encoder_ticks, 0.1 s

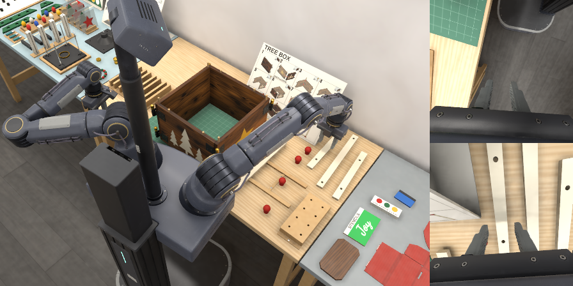R joints 16 64 -7 50 -15 60 -4, 619 -383 68, 0 0 -100, -13 -99 0, 46. L joints 130 78 118 136 -81 103 -78, 152 425 164, 0 0 -100, -100 -8 0, 30. Torso joints 586. Base. Camera -523 -569 1313, 54 35 -77, 56 -83 1
2225,2779,1967,2617,1882,2735,2000,46,3523,2931,3388,3591,1123,3218,1162,30,586,0,0,2048

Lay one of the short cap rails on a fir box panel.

2235,2810,1966,2611,1882,2708,2000,46,3523,2931,3388,3591,1123,3218,1162,30,586,0,0,2048
